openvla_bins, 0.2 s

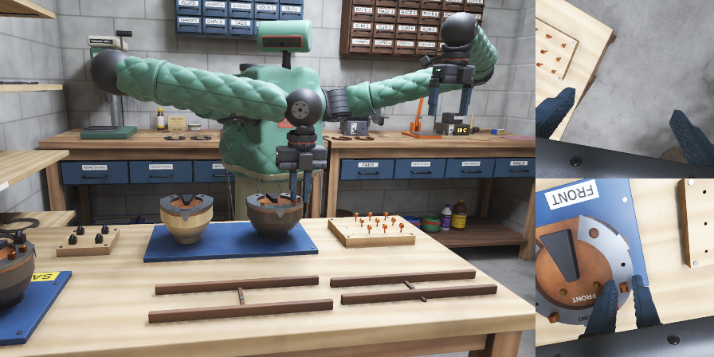R 75 44 909, -2 96 27, 99 -3 16, 19. L 495 -185 1047, -2 97 24, 90 -8 42, 110. Base. Camera 1198, 2 -97 -24

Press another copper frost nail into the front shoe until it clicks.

133 111 125 128 128 128 43 128 128 128 128 128 128 255 128 128 128
